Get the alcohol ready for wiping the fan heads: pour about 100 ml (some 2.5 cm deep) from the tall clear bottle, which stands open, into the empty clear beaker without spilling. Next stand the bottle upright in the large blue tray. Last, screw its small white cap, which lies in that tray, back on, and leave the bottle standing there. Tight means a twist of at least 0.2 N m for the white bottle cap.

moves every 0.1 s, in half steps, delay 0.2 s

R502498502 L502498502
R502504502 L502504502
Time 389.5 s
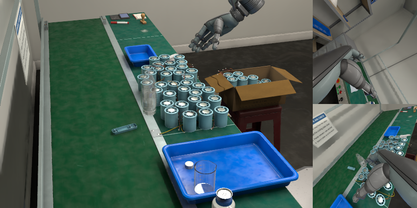C528 R544639618451567444445526580114t518487647i525624648m505625649r485625645l467623622e592607709 L709635426402491516516498599114t518513647i525376648m505376649r485375645l467377622e801636520

R502516502e500520498 L502516502e498518498
R502534502e500538498 L502534502e498536498
R502552502e504556498 L502552502e496552498
R502560500e510566497 L502562500e494556498
R500560502e510566497 L502560500e494556498
R502556502e506562498 L500556502e496554498
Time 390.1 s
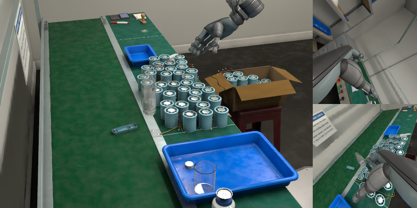C528 R544646618451567444445526580114t518487647i525624648m505625649r485625645l467623622e593615709 L709643426402491516516498599114t518513647i525376648m505376649r485375645l467377622e800642520

R502552502e500554498 L500550502e498554498
R502548502e494550498 L502548502e500554498
R500536502e484538499 L502536502e504550498
R500520502 L502520502
hold
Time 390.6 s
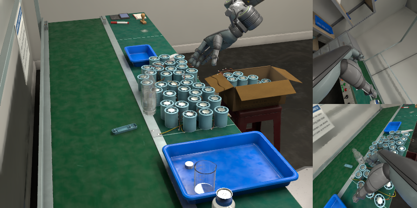C528 R544658618451567444445526580114t518487647i525624648m505625649r485625645l467623622e593626709 L709654426402491516516498599114t518513647i525376648m505376649r485375645l467377622e800654520

hold
hold
hold
hold
R489504511502500506500t500502501i500498501m500498500r500498500l500499501
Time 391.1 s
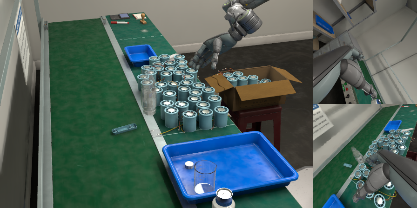C528 R544658618451567444445526580114t518487647i525624648m505625649r485625645l467623622e592626709 L709655426402491516516498599114t518513647i525376648m505376649r485375645l467377622e801655520

R474510522507500509500t500505501i500495501m500494500r500495500l500496502
R457518536511502515500t500508501i500492501m500491500r500492500l500494503
R443524545514502519500t500510500i500491500m500490500r500490500l500493503
R430530554514502519500t500510500i500490500m500490500r500489500
R421534561514502519500t500504501i500499500m500499500r500494500l500496502
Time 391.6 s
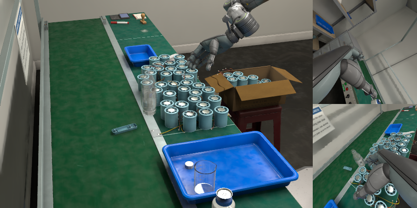C528 R536662624445566449444516581097t518498648i525613650m505614649r485614645l467615626e594626711 L709655426402491516516498599114t518513647i525376648m505376649r485375645l467377622e801655520

R417534565514502519500t500519501i500491501m500494500r500496500l500496502
R417534565511504517500t500502500i500499500m500497500
R423532562509504513500i500499499
R428528556507502511500t500499499i500501499m500498500
R438524551507502509500t501517499i500492500m500494499
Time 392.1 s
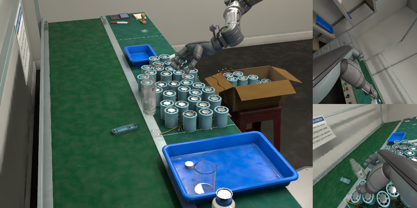C528 R518669637437563455444503583085t518505649i525608649m505608649r485609645l467611628e595621716 L709655426402491516516498599114t518513647i525376648m505376649r485375645l467377622e801655520

R445522544507502509500t500499500i500499500m500499500
R453518538507502507500t500492500i500502500m500502500
R460516531505502508500
R476510520
R489504511
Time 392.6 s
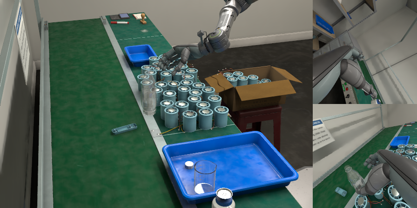C528 R506674645433561458444496583085t518504648i525608649m505607649r485609645l467611628e594619717 L709655426402491516516498599114t518513647i525376648m505376649r485375645l467377622e801655520

hold
hold
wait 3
R504496502
hold
hold
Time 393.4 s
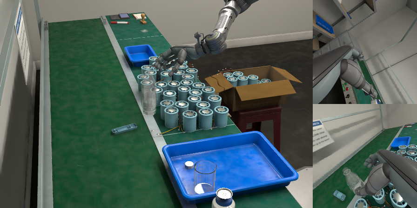C528 R505674646432561458445496583086t518504648i525608649m505607649r485609645l467611628e594619717 L709655426402491516516498599114t518513647i525376648m505376649r485375645l467377622e801655520

hold
hold
R490508497500494500500t500502500i500497500m500497501r500497500l501496501
R475522490500490500500t500503500r500496500
R459538483500482500500t500501500i500499500m500499500
R448548480500478500500t500510500i500496500m500497499
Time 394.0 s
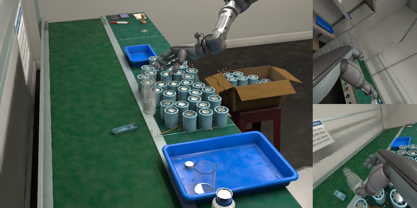C528 R503676645434561456442496581081t518506648i525605649m505605650r485606645l467607629e594620716 L709655426402491516516498599114t518513647i525376648m505376649r485375645l467377622e801655520

R442552475500474500500t500501500i500499500m500499500
R441554469500472500500t500505500i500497500m500498500
R445552464500474500500t500497500i500501500m500501500l500498501
R453546464500476500500
R461540465500480500500l500499501
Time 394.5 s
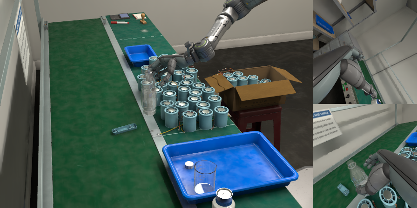C528 R493687639443561445429496570075t518510648i525603649m505603649r485605645l468607629e593627710 L708655426402491516516498599114t518513647i525376648m505376649r485375645l467377622e801655520

R467534468500482500500l500501500
R474528474500486502500l500502500
R480520478500488502500
R489512487
hold
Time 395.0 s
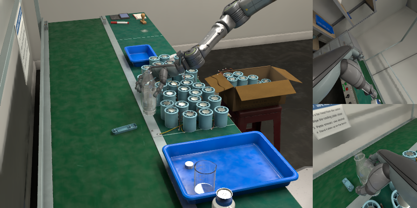C528 R486694632450561438420496560078t518508648i525604649m505604649r485605645l468606630e592633702 L708655426402491516516498599114t518513647i525376648m505376649r485375645l467377622e801655520

R500500500
Ri500499500m500498500r500498500l499500500
Rt500503500i500496500m500495500r500495500l500497500
Rm500495500r500495500l500498500
Ri500496500m500495500r500495500l500500499
Rt500503500i500496500m500495500r500495500l499503498
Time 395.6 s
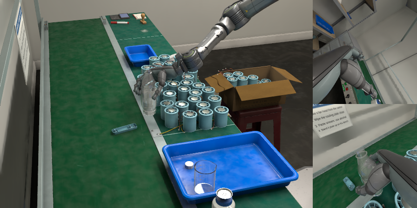C528 R485695631451561438420496559074t518509649i525601649m505601649r485602645l468601631e591634701 L709655426402491516516498599114t518513647i525376648m505376649r485375645l467377622e801655520

Ri500495500m500495500r500495500l499504498
Rt500503500i500495500m500495500r500495500l499508498
Rt500503500i500495500m500495500r500495500l499509498
Rt500504500i500495500m500495500r500495500
Rt500504500i500495500m500495500r500495500
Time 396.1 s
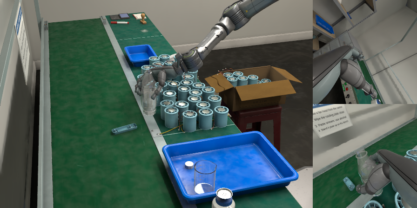C528 R485695631451561438420496559063t518513648i525594649m505593649r485594645l468602631e591634701 L709655426402491516516498599114t518513647i525376648m505376649r485375645l467377622e801655520

Rt500504500i500494500m500495500r500495500
Rt500504500i500494500m500495500r500501500
Rt500505500i500494500m500495500r500502500
Rt500505500i500494500m500495500
Rt500505500i500494500m500495500
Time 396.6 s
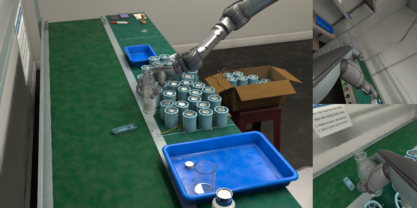C528 R485695631451561438420496559047t518520648i525585649m505585649r485590645l468605630e591634701 L708655426402491516516498599114t518513647i525376648m505376649r485375645l467377622e801655520

Rt499505500i500494500m500495500
Rt499500500i500494500m500500499
Ri500494499m500500499
Rt500502499i500499499m500498499
Rt501513498i500497499m500496500r500499500
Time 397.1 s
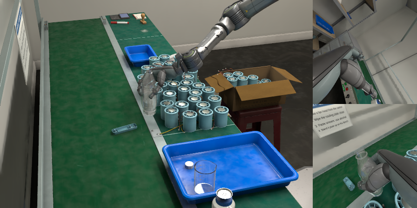C528 R485695631451561438420496559038t518523649i525576649m505582649r485591645l468605630e591634701 L709655426402491516516498599114t518513647i525376648m505376649r485375645l467377622e801655520

Rt502522495i500493498m500493498r500497500l499501500
Rt502526493i500488496m500491497
Rt502523494i499487496m500490497r500496499
Rt501520495i499489497r500496499
Rr500495499
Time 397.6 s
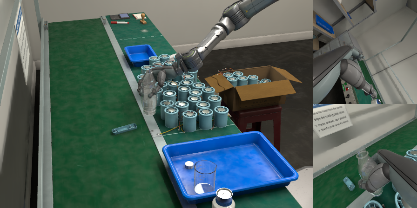C528 R485695631451561438420496559027t519532646i525572647m505580649r485589645l467606630e591634701 L708655426402491516516498599114t518513647i525376648m505376649r485375645l467377622e801655520

hold
hold
hold
hold
R502494502
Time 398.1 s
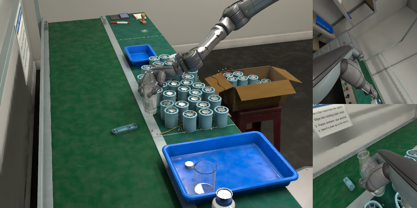C528 R485695631451560438420496559022t518534646i524570647m505577648r485587644l467606630e591634701 L708655426402491516516498599114t518513647i525376648m505376649r485375645l467377622e801655520

hold
hold
hold
hold
R504478500
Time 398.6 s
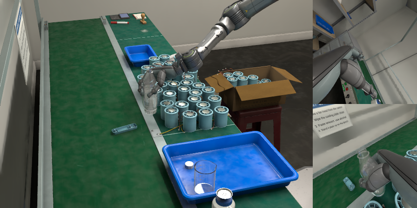C528 R485695631451560438420496559022t518534646i524570647m505577648r485587644l467606630e591633701 L708655426402491516516498599114t518513647i525376648m505376649r485375645l467377622e801655520

R504458500
R502430500
R502412502
R504390496502498500500
R507378487504496500500t500515497r500495499
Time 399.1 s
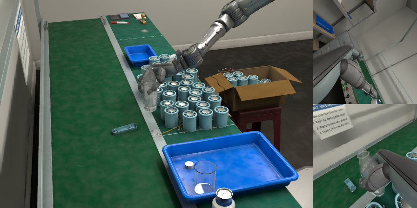C528 R485686631450560438420496560022t518534646i524570647m505577648r485587644l467606630e588627705 L708655426402491516516498599114t518513647i525376648m505376649r485375645l467377622e801655520

R518388454510490499500
R530410423518486499500
R541448390524480498500
R544480376526478500500t501516496i500494499
R548502368528476500500
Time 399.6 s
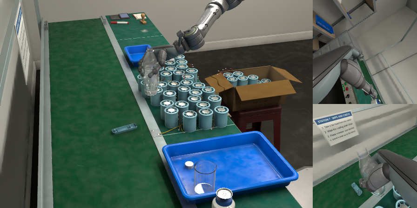C528 R488667623454565440417492555022t518533646i524570647m505577648r485586644l467606630e580612708 L709655426402491516516498599114t518513647i525376648m505376649r485375645l467377622e801655520

R549510366528474500500
R551510365528474500500
R551512365528474498500
R551512365528474498500
R549512366528474498500
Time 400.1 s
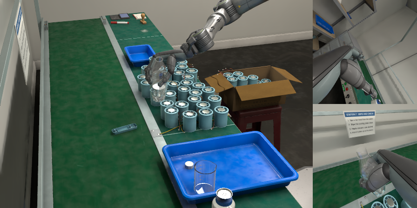C528 R498669596464577447409483537022t518534646i525571648m505577648r485586644l467606630e580632689 L708655426402491516516498599114t518513647i525376648m505376649r485375645l467377622e801655520

R549512366530474500500
R550512368530476500500
R552512367528478500500
R552512367526478500500
R551512365522480500500
